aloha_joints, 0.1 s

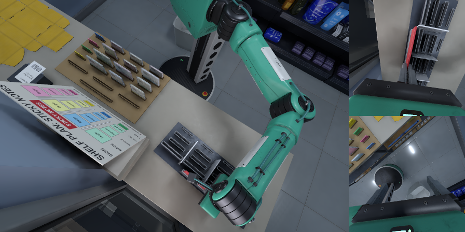R joints 152 82 -117 119 -65 115 -139, 378 -439 340, 0 0 -100, 0 -100 0, 110. L joints 87 84 -73 74 86 -103 -81, 484 732 192, 0 0 -100, -94 -33 0, 3. Torso joints 578. Base. Camera 591 595 795, -23 -24 -94, -86 51 8
[1.514, 1.471, -1.279, 1.297, 1.502, -1.792, -1.418, 0.03, 2.660, 1.424, -2.050, 2.074, -1.126, 2.014, -2.428, 1.00, 0.578, 0.000, 0.000, 0.000]

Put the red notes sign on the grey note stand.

[1.505, 1.479, -1.282, 1.308, 1.507, -1.782, -1.405, 0.00, 2.660, 1.425, -2.050, 2.074, -1.126, 2.014, -2.428, 1.00, 0.578, 0.000, 0.000, 0.000]
